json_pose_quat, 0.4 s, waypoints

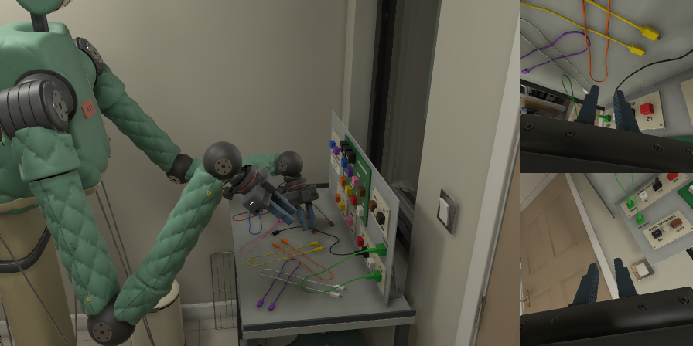R 666 -401 367, 72 -7 -69, 29 93 21, 24. L 784 -56 115, 23 -52 -83, 92 39 1, 23. Base. Camera 502 -1434 983, 8 90 -44, 99 -10 -2
{"right": {"position": [0.666, -0.401, 0.367], "rotation": [0.394, 0.178, 0.901, 0.037], "gripper": 0.024}, "left": {"position": [0.784, -0.056, 0.115], "rotation": [0.248, 0.527, 0.797, -0.160], "gripper": 0.023}, "base": [0.000, 0.000, 0.000]}

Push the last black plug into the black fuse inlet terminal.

{"right": {"position": [0.666, -0.400, 0.368]}, "left": {"position": [0.740, 0.005, 0.114], "rotation": [0.182, 0.744, 0.603, -0.225]}}
